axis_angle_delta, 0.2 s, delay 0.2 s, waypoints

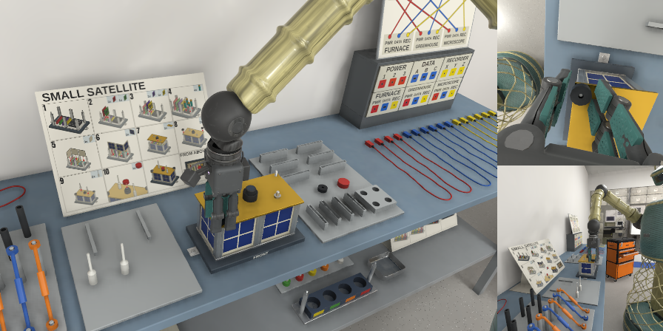R 694 66 945, 0 0 -100, 81 -59 0, 36. Camera 333 580 1518, 42 -70 -57, -82 -56 9

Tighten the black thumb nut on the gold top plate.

position: 0.0 -0.1 -0.2; rotation: 0.00 0.00 1.00 47.7
